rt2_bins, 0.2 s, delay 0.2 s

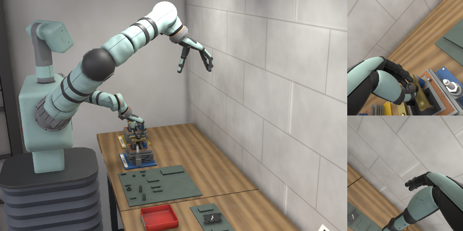R 484 -283 1465, 0 0 -100, 100 0 0, 81, tips 13 -10 103, 18 89 104, 3 90 105. L 379 345 1023, 0 0 -100, -99 -14 0, 13, tips 13 -26 105, 20 -52 105, 6 -51 105. Base. Camera 85 -1640 1756, 22 93 -30, 97 -24 -3

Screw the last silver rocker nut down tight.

0 128 128 128 128 128 128 0 128 128 128 128 128 128 128 128 128 128 128 128 128 128 128 233 128 125 127 127 127 127 128 127 127 128 128 128
